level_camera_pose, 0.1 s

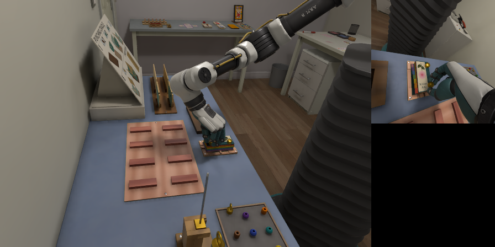R 114 497 624, 0 100 0, 91 0 -41, 12, tips 14 33 125, 24 61 125, 6 60 125, -10 40 65, -21 39 59. Base. Camera 1310, 3 57 82, 100 -5 0
R529624406500600500591500459012t500500500i500500500m500500500r500500500l500500500 B500500500

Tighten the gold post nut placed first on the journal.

R529625406500600500585500447000t504530487i498485494m499488493r500500498l500500498
